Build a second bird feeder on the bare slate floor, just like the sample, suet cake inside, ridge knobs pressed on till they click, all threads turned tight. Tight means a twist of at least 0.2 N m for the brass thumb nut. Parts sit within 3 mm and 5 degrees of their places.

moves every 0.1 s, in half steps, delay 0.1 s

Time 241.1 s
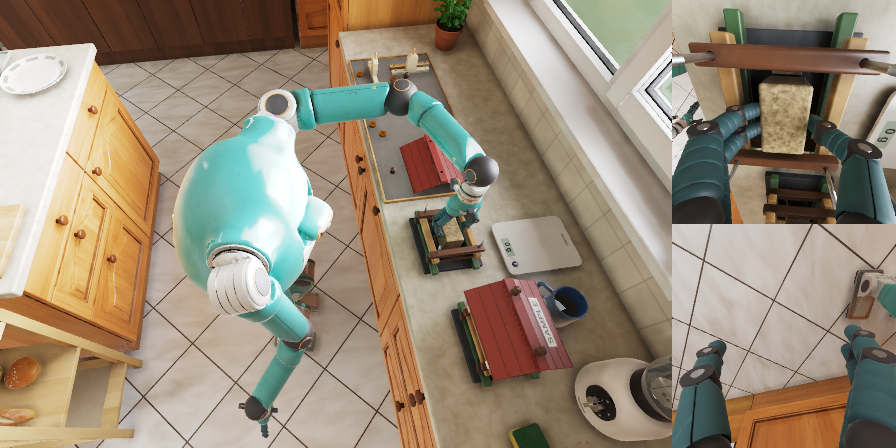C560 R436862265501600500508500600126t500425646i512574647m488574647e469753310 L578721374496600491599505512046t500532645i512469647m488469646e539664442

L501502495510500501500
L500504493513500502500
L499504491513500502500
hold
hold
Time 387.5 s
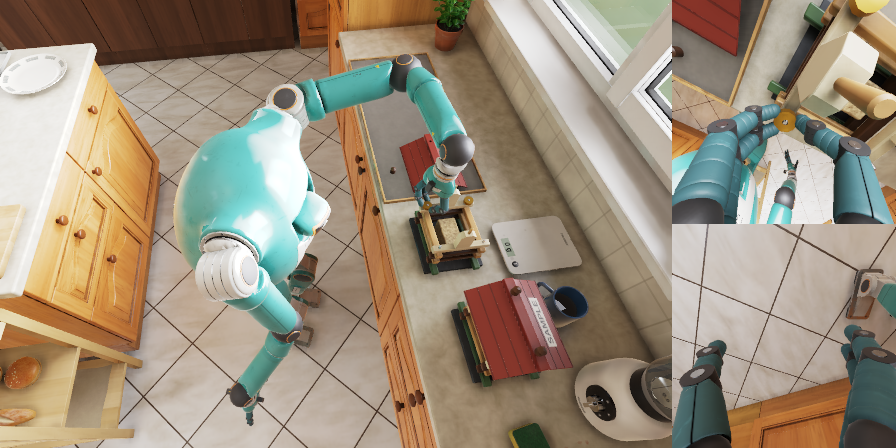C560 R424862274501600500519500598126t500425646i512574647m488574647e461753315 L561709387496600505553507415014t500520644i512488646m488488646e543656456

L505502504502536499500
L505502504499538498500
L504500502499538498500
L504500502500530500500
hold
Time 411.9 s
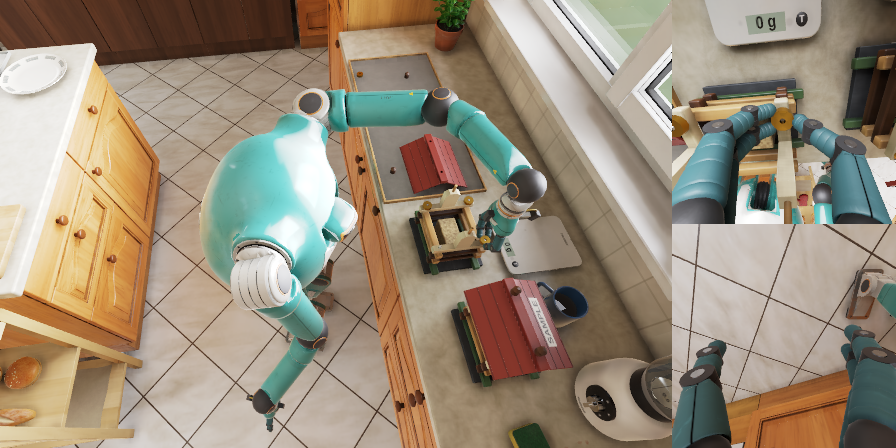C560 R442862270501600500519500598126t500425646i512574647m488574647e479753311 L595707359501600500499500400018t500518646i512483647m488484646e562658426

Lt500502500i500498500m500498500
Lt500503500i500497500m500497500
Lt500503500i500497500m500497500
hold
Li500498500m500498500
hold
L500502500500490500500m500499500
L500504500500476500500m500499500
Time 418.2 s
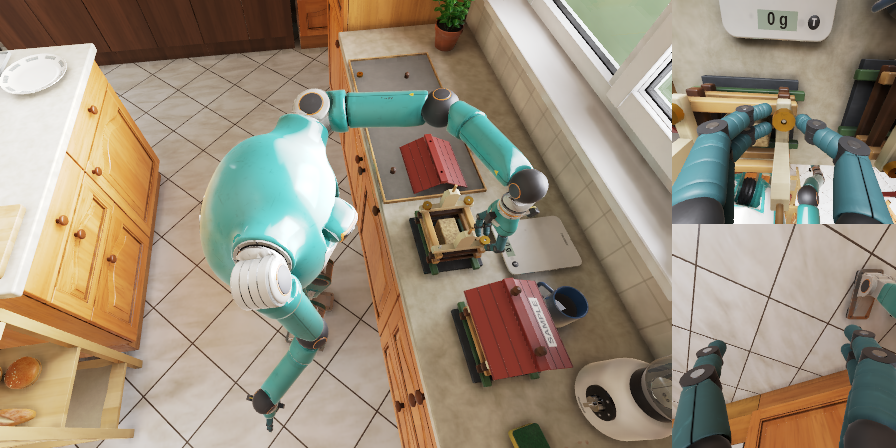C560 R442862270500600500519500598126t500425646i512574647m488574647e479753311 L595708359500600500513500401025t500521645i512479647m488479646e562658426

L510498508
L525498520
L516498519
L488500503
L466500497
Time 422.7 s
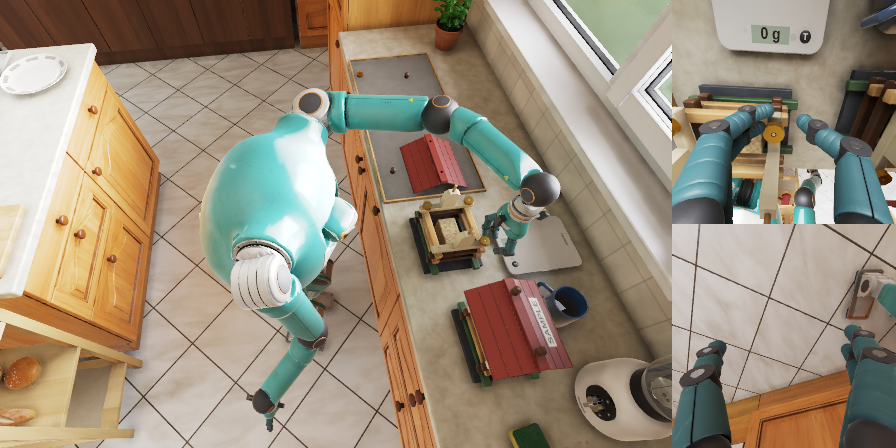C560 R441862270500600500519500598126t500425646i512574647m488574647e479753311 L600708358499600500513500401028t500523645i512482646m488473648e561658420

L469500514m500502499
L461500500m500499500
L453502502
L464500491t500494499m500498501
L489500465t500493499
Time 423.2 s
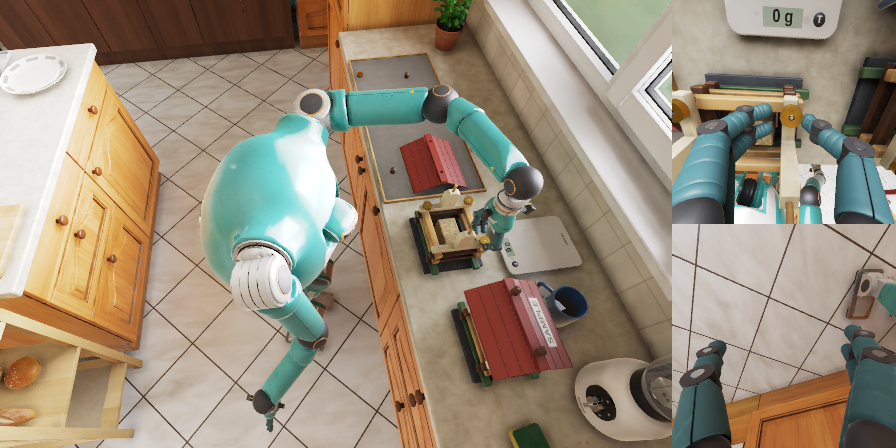C560 R442862270501600500519500598126t500425646i512574647m488574647e479753311 L592708361500600500513500401031t500527646i512479646m488480646e562658430

L512500458t500497499
L525502479t500499500
L533500497t500501500
L535502505i500510499
L534502503i500511498
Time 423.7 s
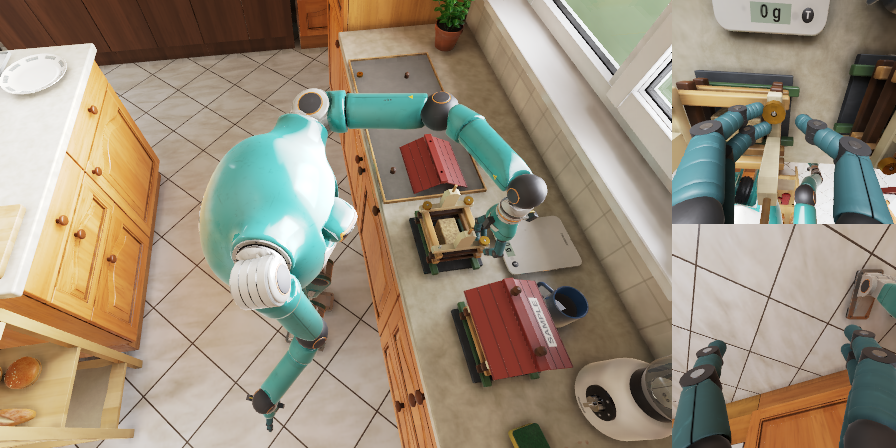C560 R441862270501600500519500598126t500425646i512574647m488574647e479753311 L594708356499600500514501401030t500521645i512471648m488478647e561658422

L538502501i500509498m500505499
L515502505i500502499m500509498
L475500512i500498500m500511497
L462500515i500497501m500511497
Lm500509498
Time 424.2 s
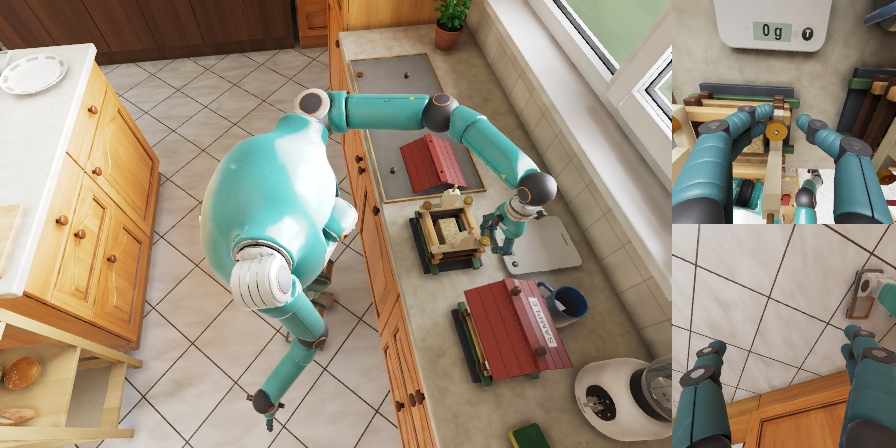C560 R442862270500600500519500598126t500425646i512574647m488574647e479753311 L597708358500600500513500401027t500522645i512481646m488475647e562658423

L495500503m500501500
Lm500497501
L501500502
L512498509
L528498521
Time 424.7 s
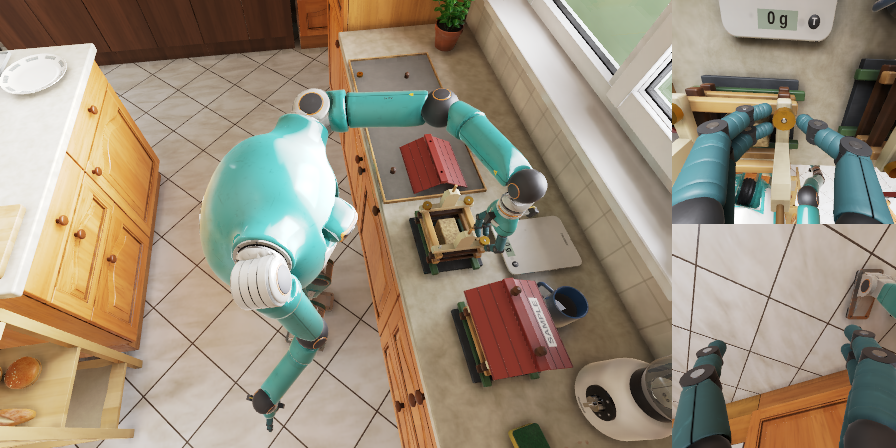C560 R442862270501600500519500598126t500425646i512574647m488574647e479753311 L595708359500600500513500401026t500522645i512479647m488480646e562658426

L517500518
L489500504
L464500498
L453500502
L462500490t500494499
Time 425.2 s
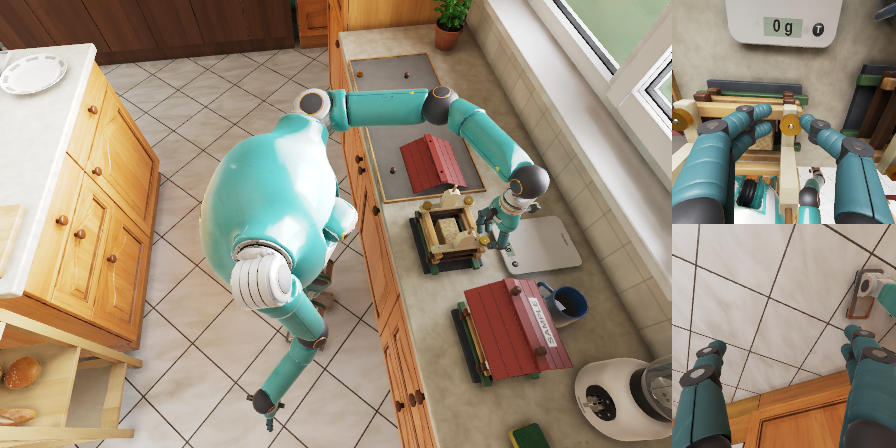C560 R442862270500600500519500598126t500425646i512574647m488574647e479753311 L595708361500600500513500401031t500527646i512479647m488479646e562658428

L488500463t500493499
L511500459t500495499
L525502479t500499500
L533502497t500501500i500506499
L534502503i500510498
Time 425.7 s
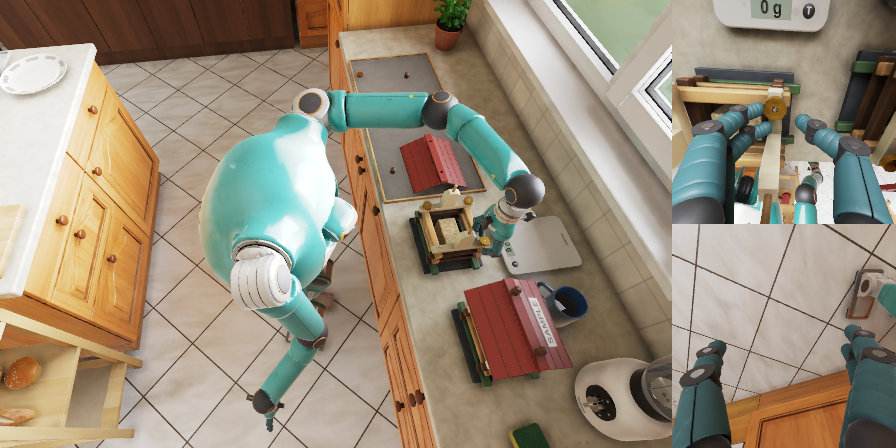C560 R442862270501600500519500598126t500425646i512574647m488574647e479753311 L593708356499600501514501401029t500521645i512471648m488479646e561658423

L534500503i500510497
L537502499i500508498
L523502512i500501500m500509499
L499500533i500498501m500511498
L479500535m500510498
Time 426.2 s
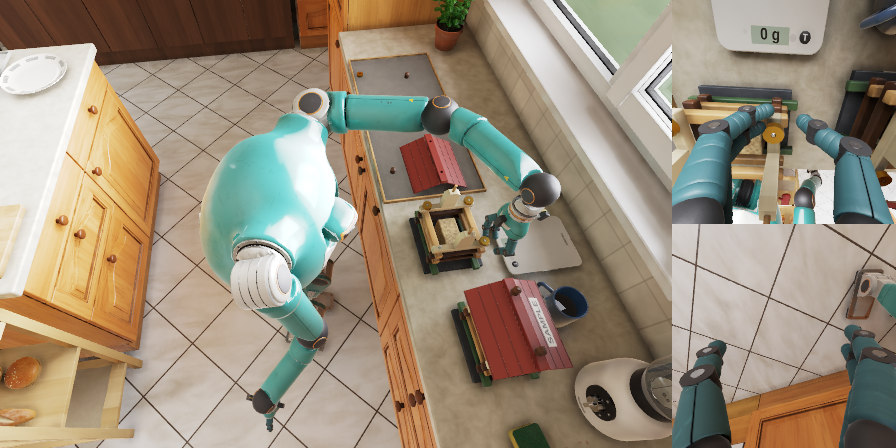C560 R441862270500600500519500598126t500425646i512574647m488574647e479753311 L600708358499600500513500401028t500522645i512482646m488473648e561659420

L469500514m500502499
L461500497m500498500
L452500500
L464500493t500495499
L487500470t500494499
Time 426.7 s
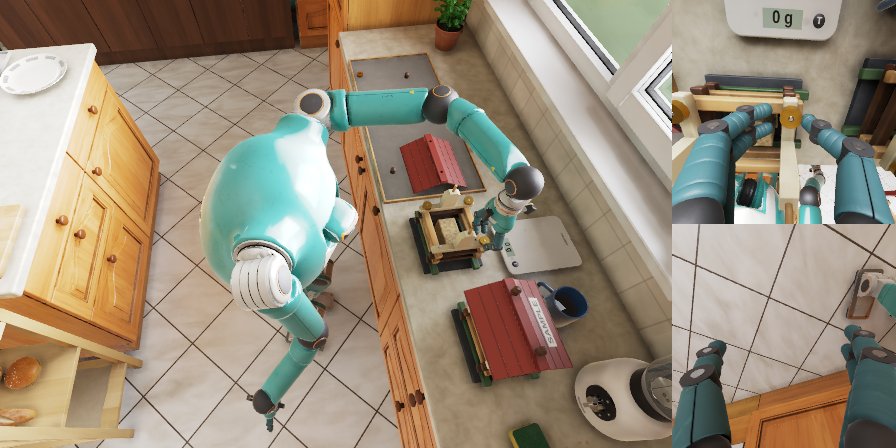C560 R442862270501600500519500598126t500425646i512574647m488574647e479753311 L592708361500600500513500401031t500527646i512479647m488480646e562658430

L511502463t500496499
L526502480t500499500
L531500498
L535500505t500501500i500507498
L534500503i500507498
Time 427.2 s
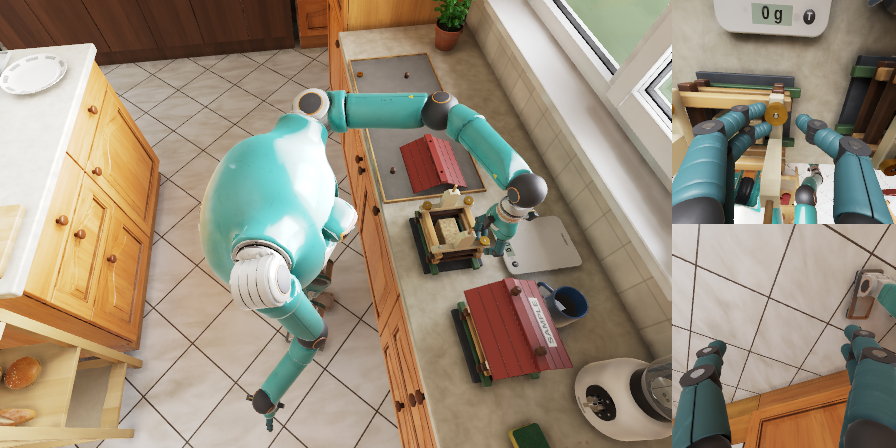C560 R441862270501600500519500598126t500425646i512574647m488574647e479753311 L594708357499600500513500401028t500522645i512474648m488479646e562659423

L536500502i500504499
L523502512i500501500m500507499
L499500531i500499501m500508499
L480500530
L468498509m500501500
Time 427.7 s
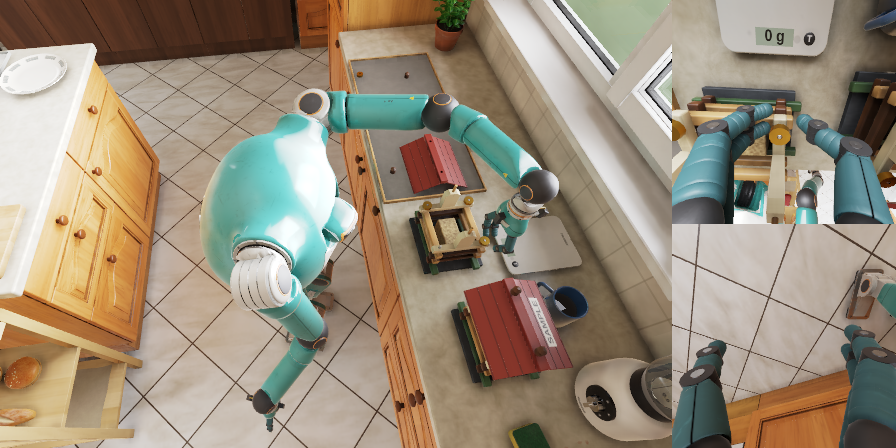C560 R442862270501600500519500598126t500425646i512574647m488574647e479753311 L600708360499600500513500401026t500523645i512479646m488478647e562659424

L461500497m500499500
L450500501
L461500493t500495499
L487500470t500493499
L511502463t500496499
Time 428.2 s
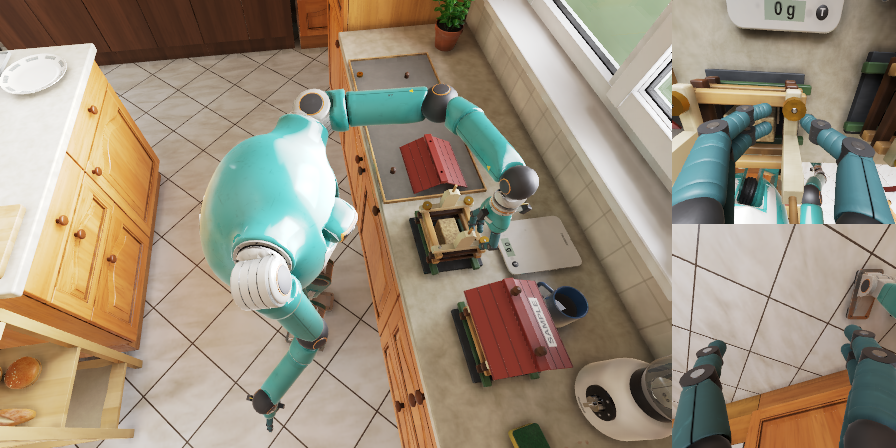C560 R442862270501600500519500598126t500425646i512574647m488574647e479753311 L591708361500600500513500401029t500525646i512479647m488479647e562658430

L526502480t500499500
L531500498t500501500i500503499
L534500503i500507498
L534500503i500507498
L539500503i500506498
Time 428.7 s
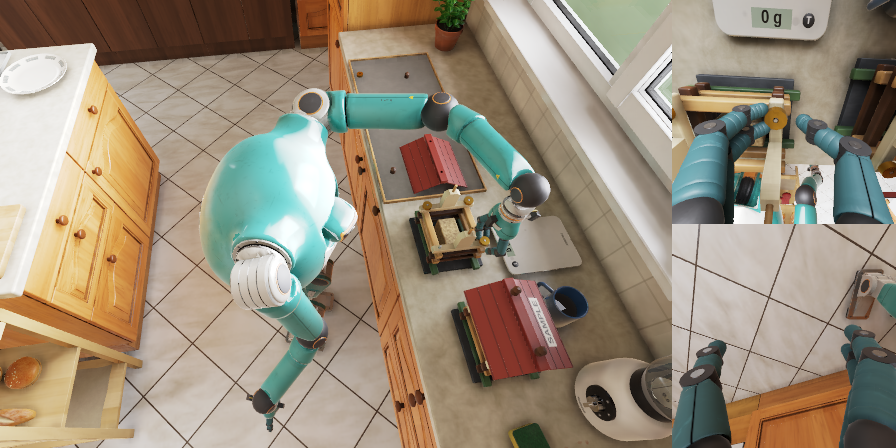C560 R441862270501600500519500598126t500425646i512574647m488574647e479753311 L595708357499600500513500401029t500522645i512476647m488476647e561659422

L524500514i500501500m500507499
L499500531m500508498
L480500530i500498501
L468500509m500501500
L461500497
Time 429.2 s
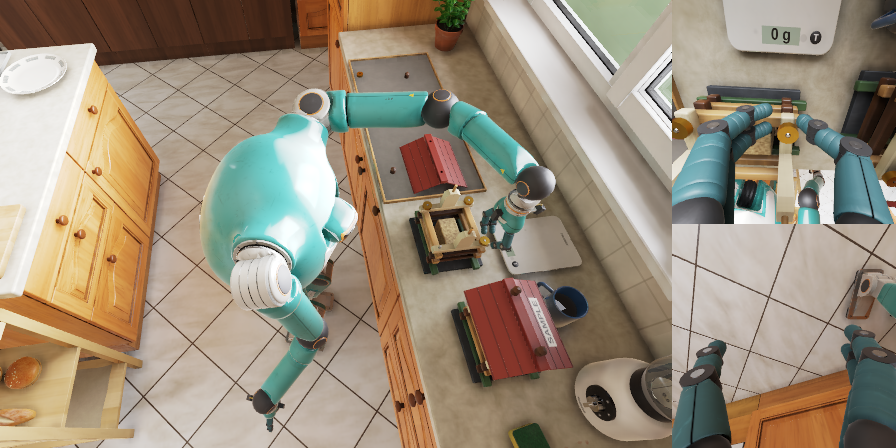C560 R442862270501600500519500598126t500425646i512574647m488574647e479753311 L599708362500600500513500401026t500523645i512479646m488480646e562659426

L453500502m500499501
L473500502t500495499m500499500
L511500491t500494499
L529500486501472502500t500493499
L520500491501426502500t500494499
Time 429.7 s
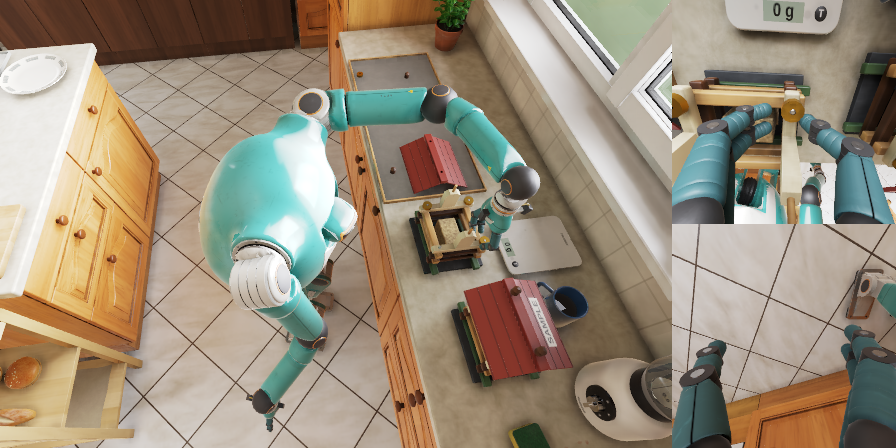C560 R441862270501600500519500598126t500425646i512574647m488574647e479753311 L593708360500600500513500401029t500525646i512479647m488479647e562659428

L505500497500404500500t500496499
L498500501502408499500t500499499
L499500503504436502500t500502500
L503502501508474509500
L503504501508496509500
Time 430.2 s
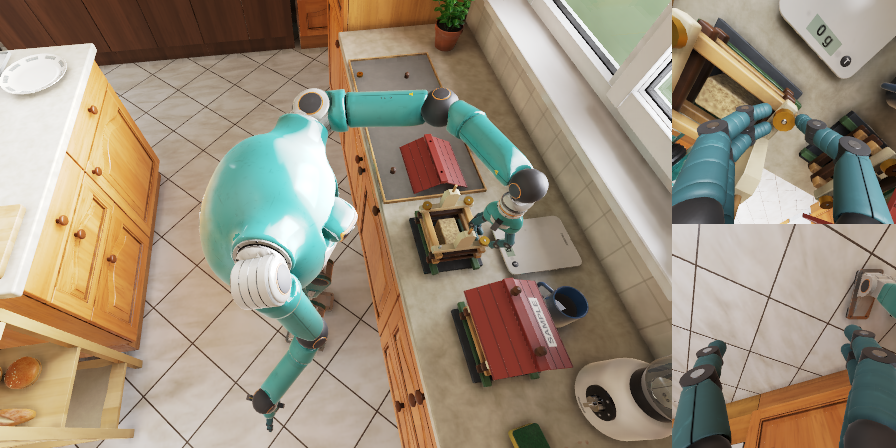C560 R442862270501600500519500598126t500425646i512574647m488574647e479753311 L595708360499600501574501433025t500521645i512479647m488478647e562658425

L500502500t500501500
hold
hold
Li500501500m500501500
Lt500495500i500505500m500505500
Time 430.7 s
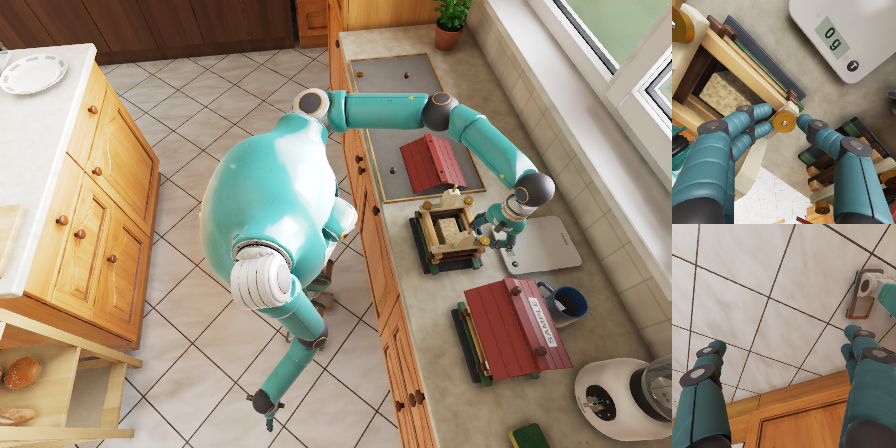C560 R442862270501600500519500598126t500425646i512574647m488574647e479753311 L595708360495600504575507434027t500523645i512479647m488478647e561658422

L500500500501500502500
Li500505500m500505500
Lt500501500i500505500m500505500
Li500505500m500501500
Li500505500
Li500506500
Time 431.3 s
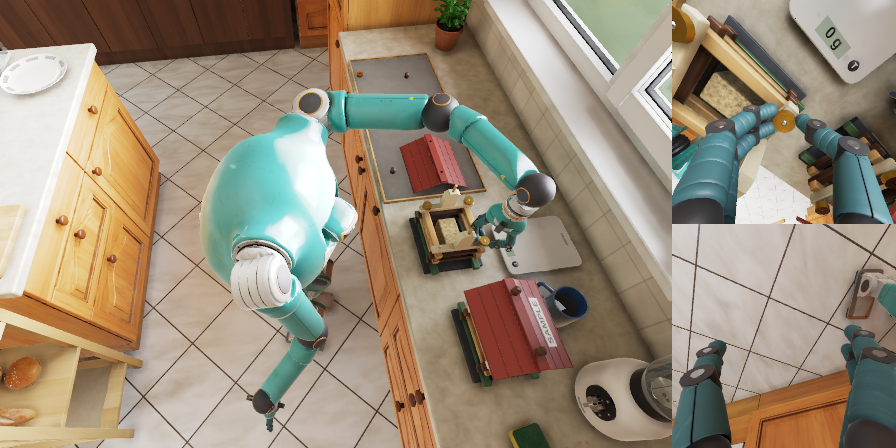C560 R442862270501600500519500598126t500425646i512574647m488574647e479753311 L595708360494600504575507434020t500522646i512486647m488483647e561658421

Lt500492498i500505498m500507498
Lt500481492i500513493m500515494
Lt500472486i500520489m500522490
L500500500500510500500t500477490i500517492m500518493
L499500498500524500500i500515493
L499500498499534498500t500479491i500514494m500518493
L499500498499536498500
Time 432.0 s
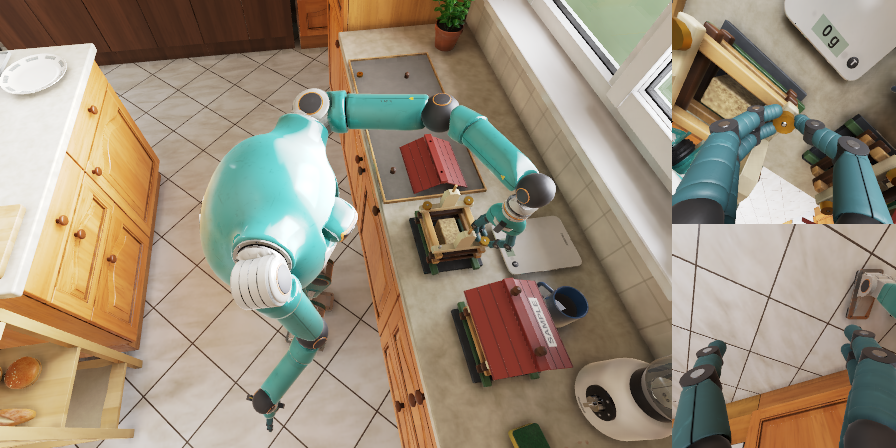C560 R442862270501600500519500598126t500425646i512574647m488574647e479753311 L595708360494600505569508428014t500519645i512490645m488485646e561658421

L499500498500536500500t500476489i500517492m500520491
L499500498500536500500t500473487i500519491m500522490
L499500498500536500500t500470484i500521489m500525488
L497500499500538500500
L497500499500538500500
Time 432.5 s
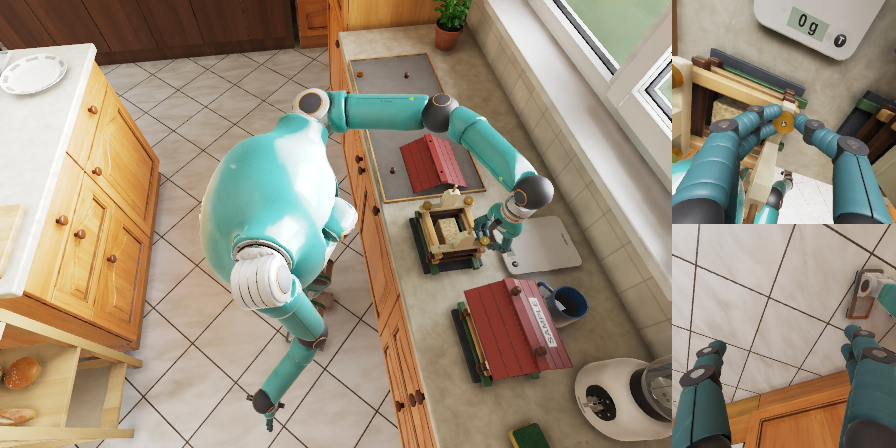C560 R442862270501600500519500598126t500425646i512574647m488574647e479753311 L595709359497600506542507410013t500518644i512490646m488485646e561658421

L497500499500536500500
L497500499500536500500
L497500499498538501500
L498500501498532501500
L498500501500520500500
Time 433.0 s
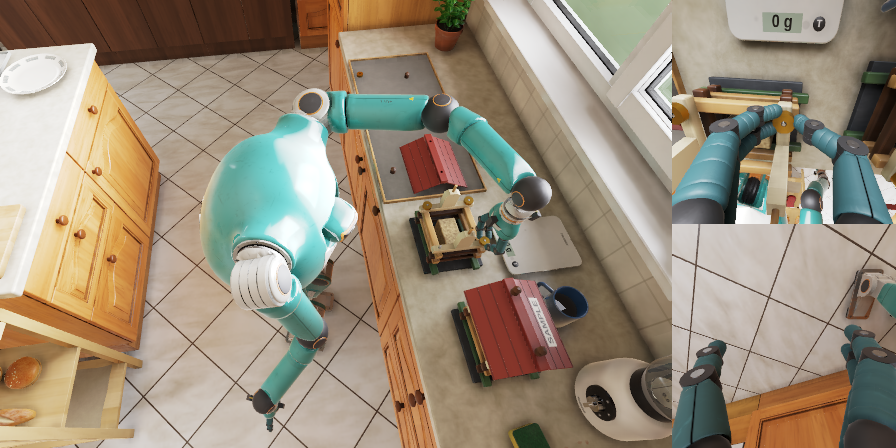C560 R442862270501600500519500598126t500425646i512574647m488574647e479753311 L595709359499600507509507401013t500518644i512490645m488485646e561658421

L498500501500514500500
L498500501500514500500
L498500501500514500500
L498500501500512500500
L498500501500510500500
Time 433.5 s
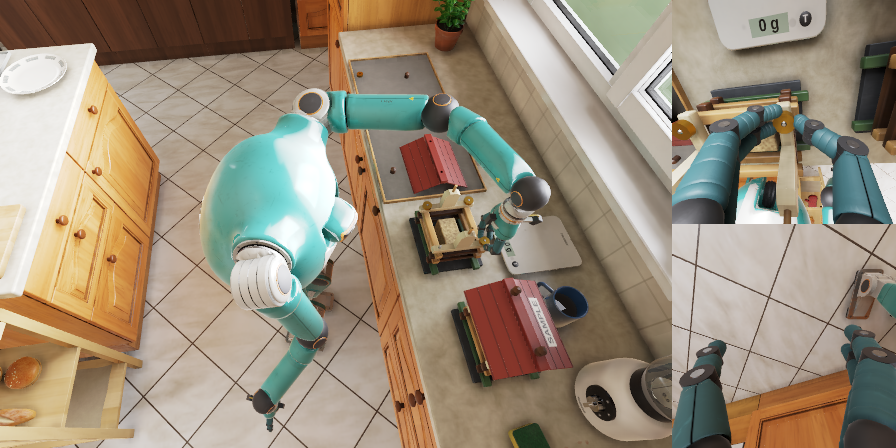C560 R442862270501600500519500598126t500425646i512574647m488574647e479753311 L595709359500600507494507400013t500518644i512490645m488485646e561658421

hold
hold
L498500501500510500500
L498500501500522500500
L498500501500526500500
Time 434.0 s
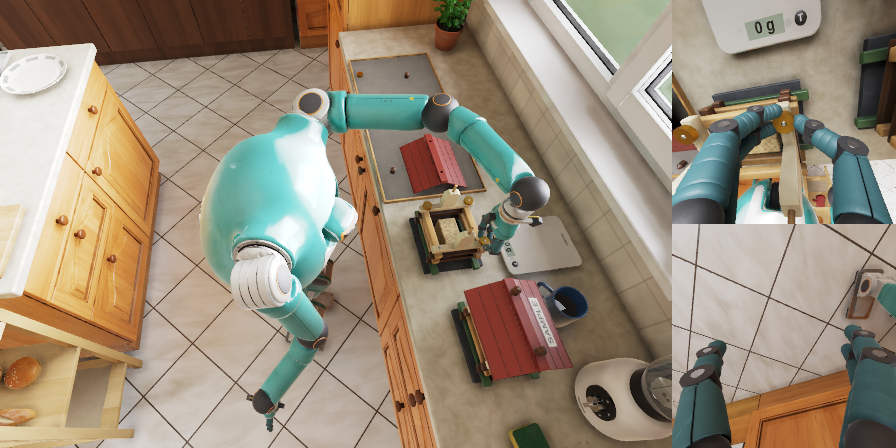C560 R442862270501600500519500598126t500425646i512574647m488574647e479753311 L595709359501600507488507401013t500518644i512490645m488485646e561658421

L498500501498524501500
L498500501498516501500
hold
hold
Lt500478490i500516493m500520491
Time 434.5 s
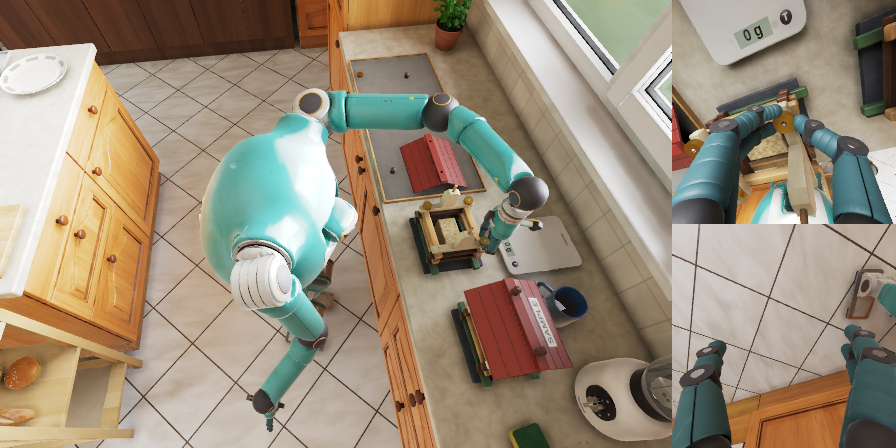C560 R442862270501600500519500598126t500425646i512574647m488574647e479753311 L595709359501600506472507404014t500518644i512490646m488485646e561658422

Lt500492497i500506498m500507498
Lt500501500i500499500m500499500
Lt500502500i500498500m500498500
Lt500502500i500497500m500497500
L500500500t500503500i500497500m500496500
Lt500506500i500489500m500493500
Li500488500
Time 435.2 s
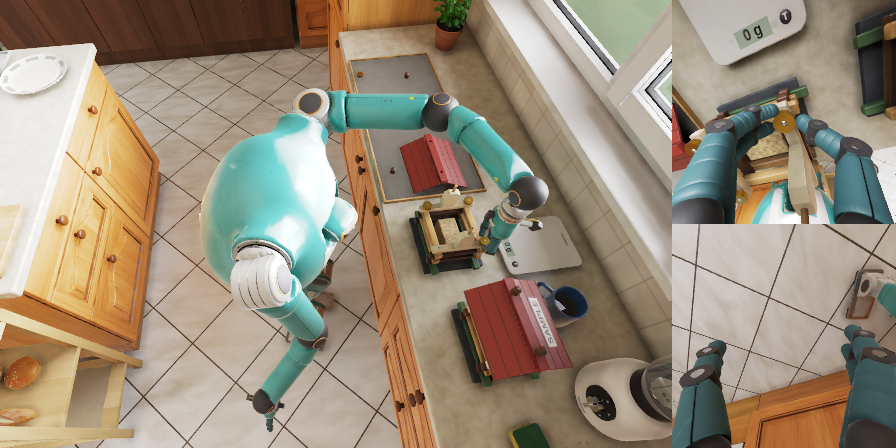C560 R442862270501600500519500598126t500425646i512574647m488574647e479753311 L595708359501600506472506404022t500523645i512485646m488481647e561658422

Lt500501500i500492500m500496500
Lm500499500
L501496502
L499476505t500499501i500501501
L496454514
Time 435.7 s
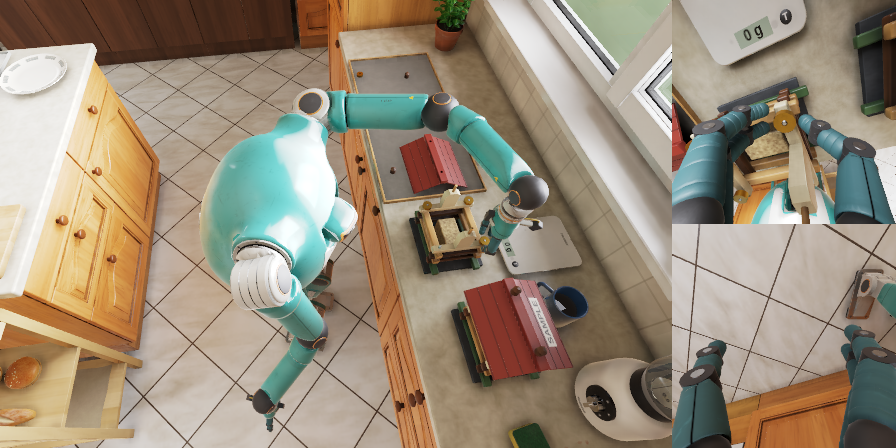C560 R441862270501600500519500598126t500425646i512574647m488574647e479753311 L595708359501600506472506404031t500525645i512476646m488476647e561658422

L489450548
L482460585
L478478613500498500500
L477490623e485490625
L476496625499498503500
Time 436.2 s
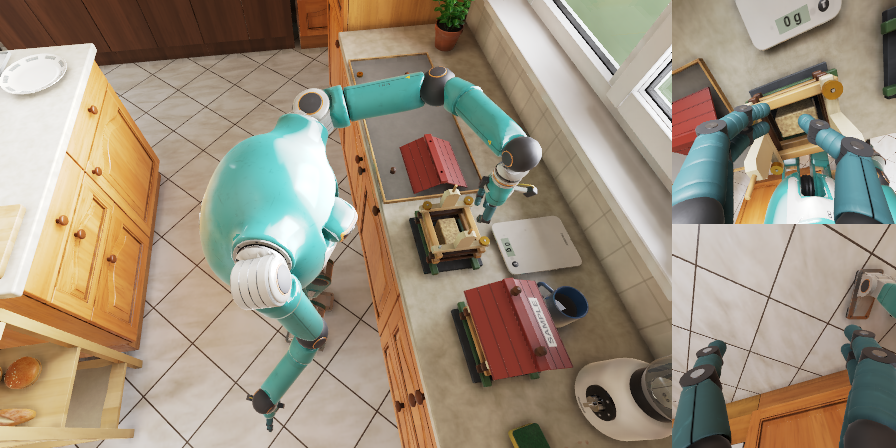C560 R442862270501600500519500598126t500425646i512574647m488574647e479753311 L592698379502600506472506404031t500525646i512477647m488476647e561653439

L473496625
L477498627498498501500
L481500627
L486504626
L489506627
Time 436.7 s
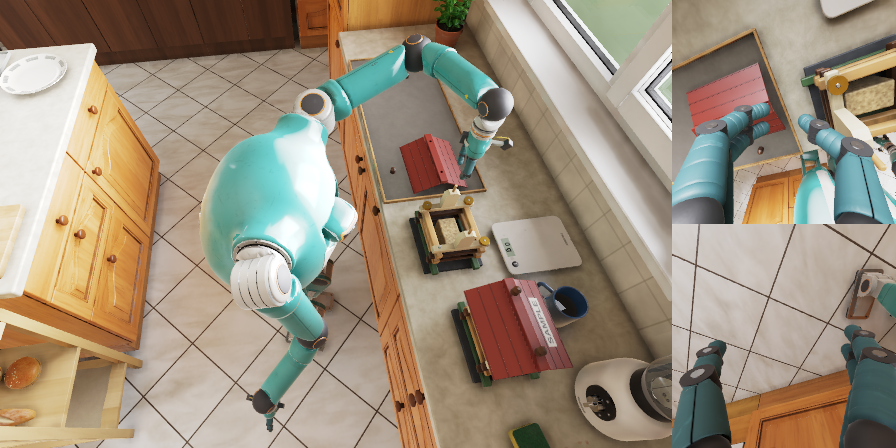C560 R442862270501600500519500598126t500425646i512574647m488574647e479753311 L586697413502600504474505404031t500525646i512477647m488476647e551653472

L491508628499498503500
L491510628e425490574
L493510627
L490508626500498500500
L486510626
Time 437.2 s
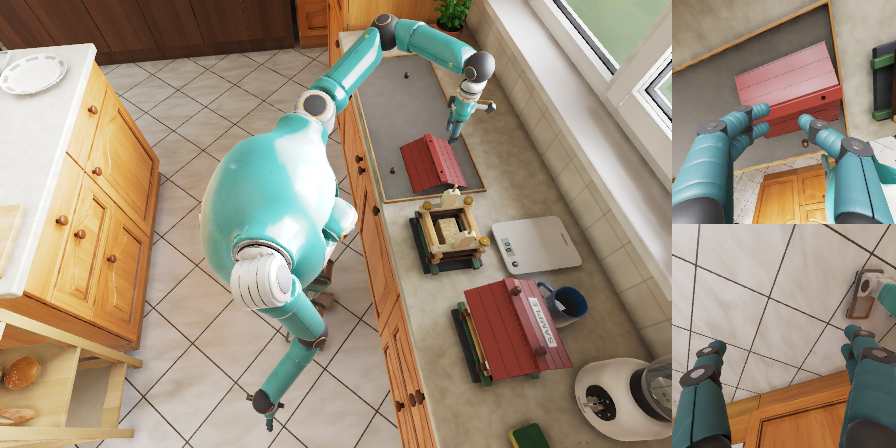C560 R441862270501600500519500598126t500425646i512574647m488574647e479753311 L584700448501600504475504403031t500525646i512477647m488476647e532652495

L478510624500498500500
L463512619
L447514615500498500500
L434516608
L426516603
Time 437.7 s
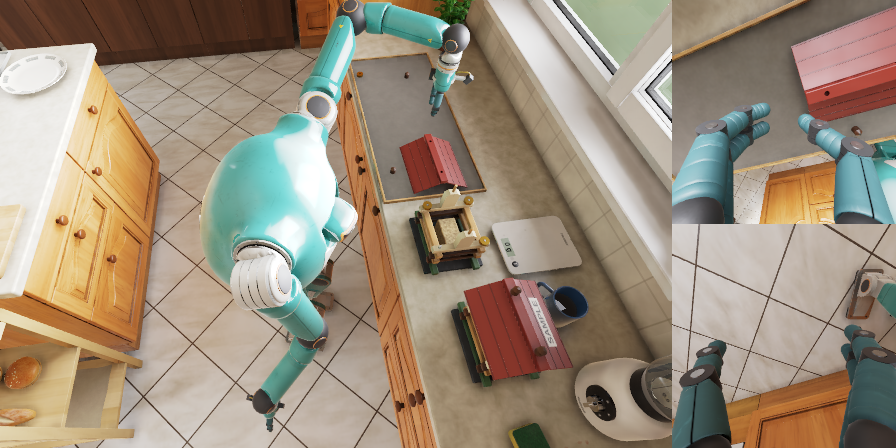C560 R442862270501600500519500598126t500425646i512574647m488574647e479753311 L575703481501600503476503403031t500525646i512477647m488476647e508648507

L424516600498500501500
L424516600497498499500e408476501
L423516603e415482497
L425518602500498500500e426486492
L428522602e441488490
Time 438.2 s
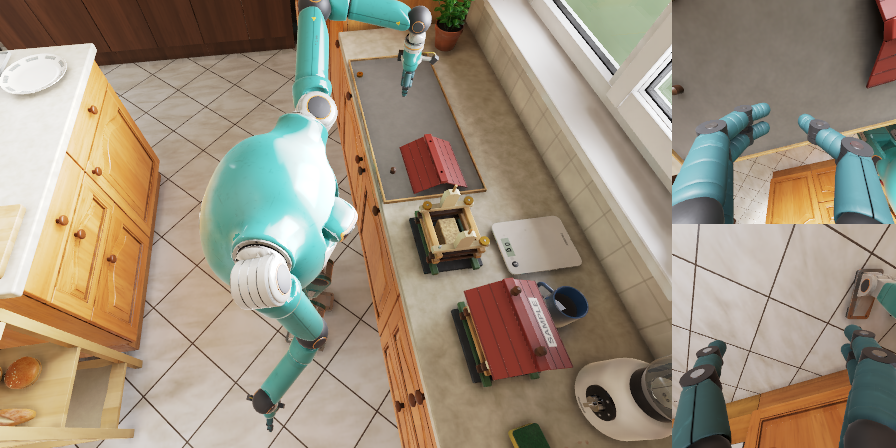C560 R442862270501600500519500598126t500425646i512574647m488574647e479753311 L554708509501600502477502403031t500525646i512477647m488476647e482641509

L429524604500498500500e453494491
L432528605e464498493
L434534606e478504499
L437534606500498500500
L439534605
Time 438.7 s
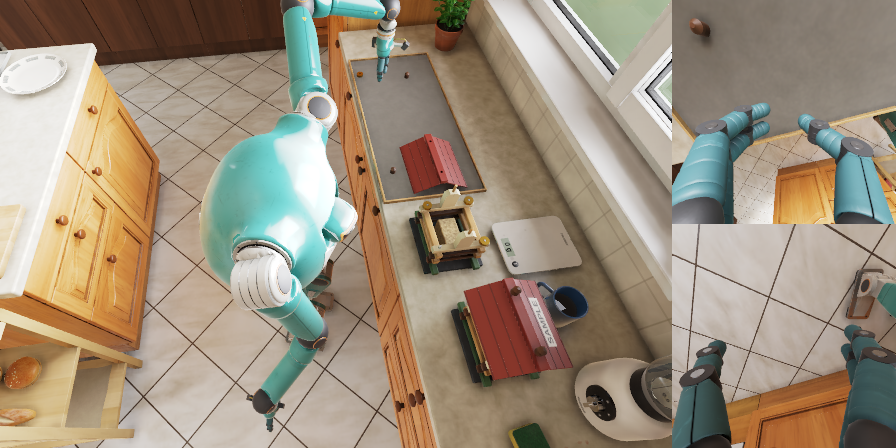C560 R442862270501600500519500598126t500425646i512574647m488574647e479753311 L536716538501600501479501402031t500525646i512477647m488476647e470640507

L443532596
L448530586500500500500
L460524567
L473516548
L486508524
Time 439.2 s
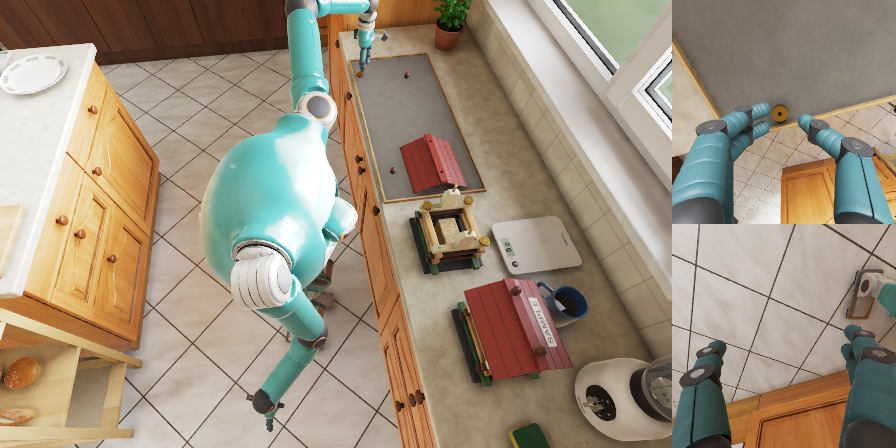C560 R441862270501600500519500598126t500425646i512574647m488574647e479753311 L523724561501600500479500402031t500524646i512477647m488476647e472644509

L495502507
hold
hold
L496516498501498502500
L492534493
L494538494
